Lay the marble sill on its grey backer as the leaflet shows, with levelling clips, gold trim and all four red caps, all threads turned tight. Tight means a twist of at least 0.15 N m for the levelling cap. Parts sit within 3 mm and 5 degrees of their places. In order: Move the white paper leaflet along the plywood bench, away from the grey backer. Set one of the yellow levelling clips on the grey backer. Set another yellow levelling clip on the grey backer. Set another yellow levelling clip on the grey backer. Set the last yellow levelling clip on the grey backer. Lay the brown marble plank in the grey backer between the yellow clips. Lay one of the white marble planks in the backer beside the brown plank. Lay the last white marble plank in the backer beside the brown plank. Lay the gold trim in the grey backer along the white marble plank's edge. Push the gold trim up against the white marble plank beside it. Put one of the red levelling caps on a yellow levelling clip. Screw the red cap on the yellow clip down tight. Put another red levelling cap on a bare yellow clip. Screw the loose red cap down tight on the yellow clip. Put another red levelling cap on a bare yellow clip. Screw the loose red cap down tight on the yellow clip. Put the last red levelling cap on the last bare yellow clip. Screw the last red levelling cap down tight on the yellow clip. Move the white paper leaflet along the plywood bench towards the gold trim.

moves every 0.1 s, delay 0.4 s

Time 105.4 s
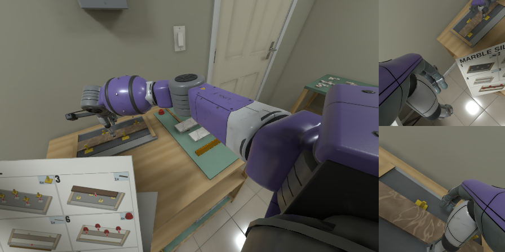C543 R412598351500600500447500585071t515504624i524590626m506590625r490540566e500540323 L368508242515591460532458415030t515476625i523431625m506431625r490460566e408495197 E451541

R500501500e500525495
Re499525493
Re498524492
Re497522490
Re496521489
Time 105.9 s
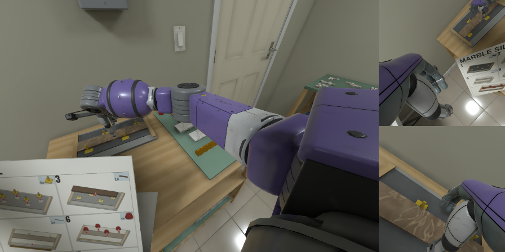C543 R412598351500600500447500585071t515504624i524590626m506590625r490540566e500545322 L368508242515591460532458415030t515476625i523431625m506431625r490460566e408495197 E451541

Re495521487
Re494521486
Re492520484
Re491519483
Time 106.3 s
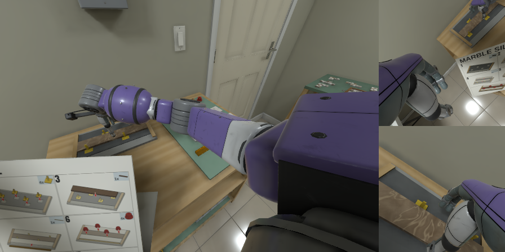C543 R412597351500600500447500585071t515504624i524590626m506590625r490540566e499555319 L368508242515591460532458415030t515476625i523431625m506431625r490460566e408495198 E451541

Re491516483
Re490515481
hold
R500501500
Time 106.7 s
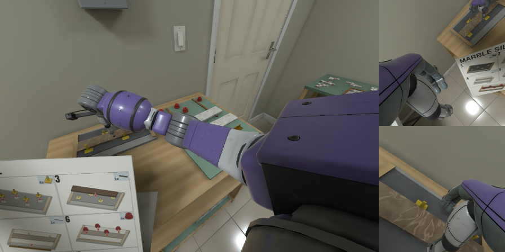C543 R412598351500600500447500585071t515504624i524590626m506590625r490540566e497564313 L368508242515591460532458415030t515476625i523431625m506431625r490460566e408495197 E451541

hold
hold
hold
R506485501t500498500i500502500m500502500
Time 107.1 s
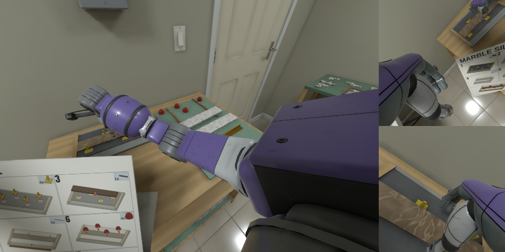C543 R412598351500600500447500585071t515504624i524590626m506590625r490540566e494570306 L368508242515591460532458415030t515476625i523431625m506431625r490460566e408495198 E451541

R516474502
R536481505
R554495507500499500500
R563503509500498500500
R563504509
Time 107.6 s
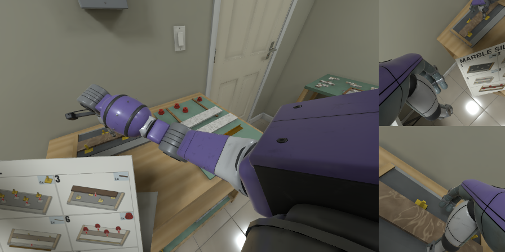C543 R412597351501600500447500585071t515504624i524590626m506590625r490540566e494569307 L368508242515591460532458415030t515476625i523431625m506431625r490460566e408495198 E451541

R562503508499498500500
R562503508
R563503508500499499500
R563504508500499499500
